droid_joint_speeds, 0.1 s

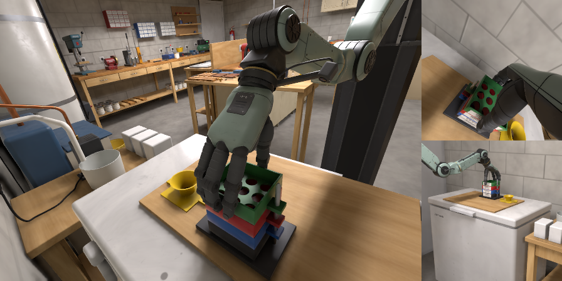R joints 21 40 72 8 -75 -13, 786 -223 137, 0 0 -100, 99 -14 0, 109, tips 18 -7 148, 27 122 150, 5 121 150, -16 121 145. Torso joints 697. Camera 1037 -111 373, -72 -51 -46, -53 84 -10

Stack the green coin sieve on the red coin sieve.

[0.00, 0.00, 0.00, 0.00, 0.00, 0.00, 0.03, 0.009, 0.011, 0.000, 0.000, 0.000, 0.000, 0.010, -0.016, 0.001, 0.000, 0.000, 0.000, 0.000]
